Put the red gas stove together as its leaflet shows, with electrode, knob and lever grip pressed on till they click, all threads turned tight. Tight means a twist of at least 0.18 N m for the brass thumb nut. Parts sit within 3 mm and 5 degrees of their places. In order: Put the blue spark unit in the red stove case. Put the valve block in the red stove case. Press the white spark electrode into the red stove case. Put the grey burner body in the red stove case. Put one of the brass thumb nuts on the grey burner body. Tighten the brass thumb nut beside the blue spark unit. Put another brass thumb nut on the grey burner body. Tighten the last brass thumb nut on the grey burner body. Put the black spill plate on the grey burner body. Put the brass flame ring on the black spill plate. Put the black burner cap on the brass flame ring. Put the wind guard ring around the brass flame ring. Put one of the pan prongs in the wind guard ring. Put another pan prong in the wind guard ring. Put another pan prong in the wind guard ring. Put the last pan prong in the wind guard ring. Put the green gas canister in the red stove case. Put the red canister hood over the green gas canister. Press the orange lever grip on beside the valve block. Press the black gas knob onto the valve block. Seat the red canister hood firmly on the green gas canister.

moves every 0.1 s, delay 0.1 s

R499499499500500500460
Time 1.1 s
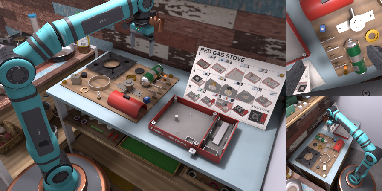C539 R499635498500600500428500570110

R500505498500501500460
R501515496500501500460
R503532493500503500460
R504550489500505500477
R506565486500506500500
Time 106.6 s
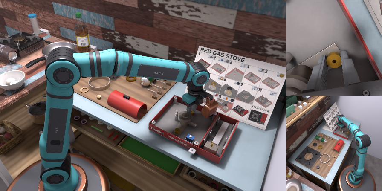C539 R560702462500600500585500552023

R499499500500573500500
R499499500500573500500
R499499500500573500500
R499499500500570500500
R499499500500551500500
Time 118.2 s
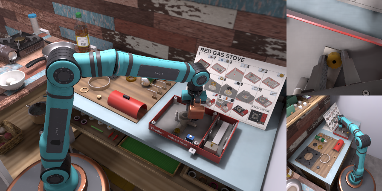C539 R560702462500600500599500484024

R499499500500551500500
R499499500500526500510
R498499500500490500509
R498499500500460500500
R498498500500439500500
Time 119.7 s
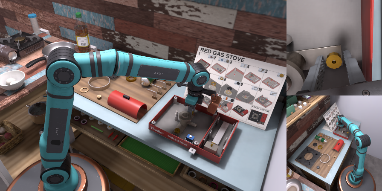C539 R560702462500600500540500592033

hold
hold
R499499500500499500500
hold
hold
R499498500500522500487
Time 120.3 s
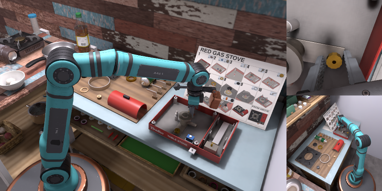C539 R560702462500600500515500599033

R499498500500545500500
R499498500500563500500
R499498500500570500500
R499498500500572500494
R499498500500573500500
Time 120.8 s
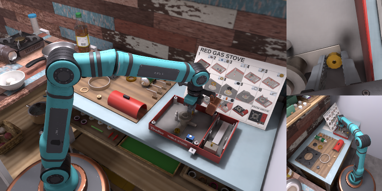C539 R560702462500600500566500575025

R499498500500573500500
R499498500500573500500
R499498500500573500500
R499499500500573500500
R499499500500570500500
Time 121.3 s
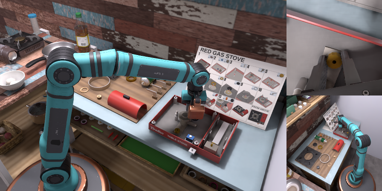C539 R560702462500600500599500484025

R499498500500551500500
R499498500500526500510
R498498500500489500508
R498499500500460500500
R498499500500440500500
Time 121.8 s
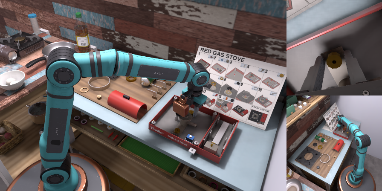C539 R560702462500600500574500432033

R499499500500431499500
R499498500500428499500
R499498500500427499500
R499498500500427500500
R499499500500427500500
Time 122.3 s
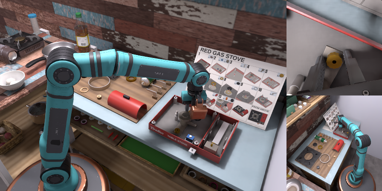C539 R560702462500600500599500515033

R499499500500427500500
R498499500500427499500
R498498500500430499500
R498498500500449499500
R499498500500475500488
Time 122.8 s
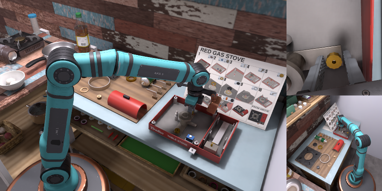C539 R560702462500600500540500592033

R499499500500511500500
R499499500500541500500
R499499500500560500500
R499499500500569500500
R499499500500572500496
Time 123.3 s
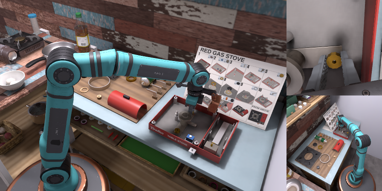C539 R560702462500600500550500586024

R499499500500573500500
R499499500500573500500
R499499500500573500500
R499499500500573500500
R499499500500573500500
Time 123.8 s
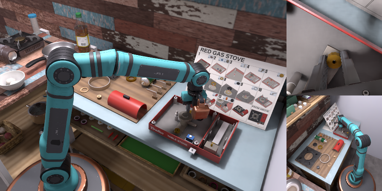C539 R560702462500600500600500504023

R499499500500569500500
R499499500500551500500
R499499500500525500510
R499499500500490500500
R498499500500460500500
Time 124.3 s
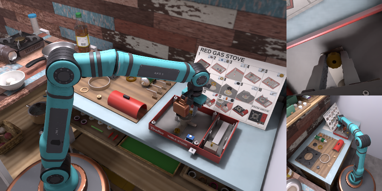C539 R560702462500600500572500430029

R498498500500440500500
R498498500500431499500
R499498500500428499500
R499498500500427499500
R499498500500427500500
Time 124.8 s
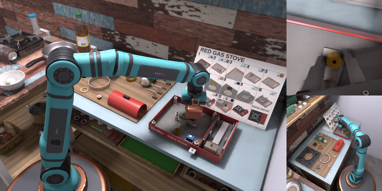C539 R560703462500600500600500495033

R499499500500427500500
R499499500500427500500
R498499500500427499500
R498498500500430499500
R498498500500449499500
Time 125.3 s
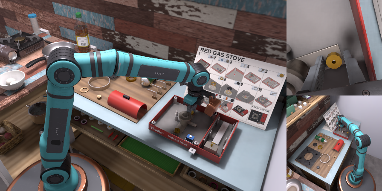C539 R560703462500600500557500582033

R499498500500471500500
hold
hold
hold
hold
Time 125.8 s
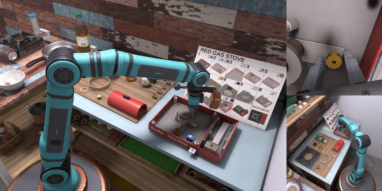C539 R560702462500600500516500599033

R499499500500522500487
R499499500500545500500
R499499500500563500500
R499499500500570500500
R499499500500572500500
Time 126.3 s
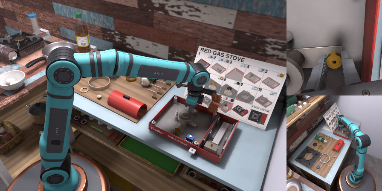C539 R560703462500600500550500587025

R499499500500573500495
R499499500500573500500
R499499500500573500500
R499499500500573500500
R499499500500573500500
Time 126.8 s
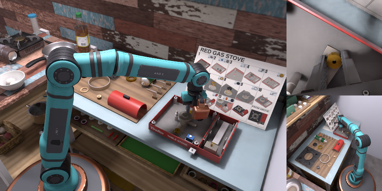C539 R560703462500600500600500505025

R499499500500570500500
R499499500500551500500
R499499500500525500510
R499499500500489500508
R499499500500460500500
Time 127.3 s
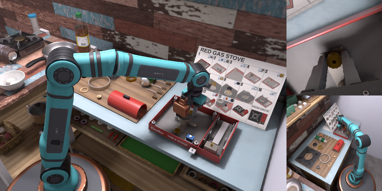C539 R560703462500600500572500430026

R498498500500440500500
R498498500500431500500
R498498500500428499500
R499498500500427499500
R499498500500427499500
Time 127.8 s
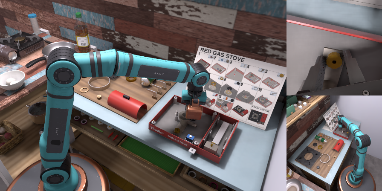C539 R560703462500600500600500495033

R499498500500427500500
R499499500500427500500
R499499500500427500500
R498499500500431499500
R498498500500449499500
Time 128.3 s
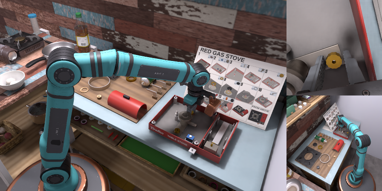C539 R560703462499600500557500582033

R498498500500475499488
R499498500500511500500
R499499500500542500500
R499499500500562500500
R499499500500571500500
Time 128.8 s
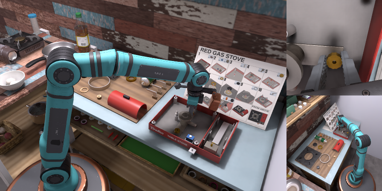C539 R560703462500600500535500594025

R499499500500574500494
R499499500500575500500
R499499499500576500500
R499500499500576500500
R499500499500561500500
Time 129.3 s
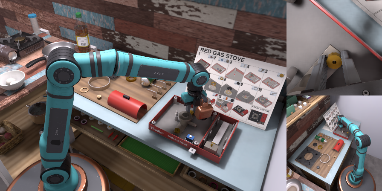C539 R560703462500600500598500521025

R499500499500538500500
R499500499500518500500
hold
hold
hold
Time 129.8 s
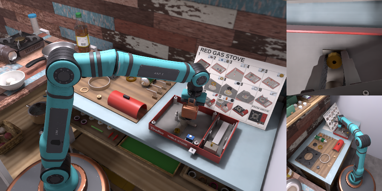C539 R560703462500600500594500467025

R499500500500502500500
R499500499500512500500
R499500499500525500500
R498500499500535500500
R498500499500538500500
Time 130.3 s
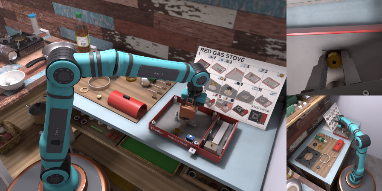C539 R560703462500600500590500456025

R498499499500529500500
R499499500
hold
hold
hold
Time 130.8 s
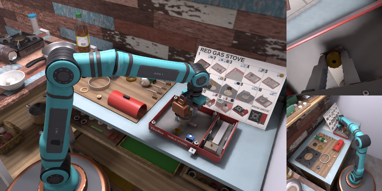C539 R560703462500600500569500428024

hold
R499499500500477500510
R499499500500454500500
R499499500500435500500
R499498500500428499500
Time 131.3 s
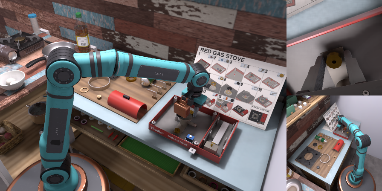C539 R560703462500600500581500441033

R499498500500426499500
R499498500500426499500
R498498500500442499500
R498498500500464500500
hold
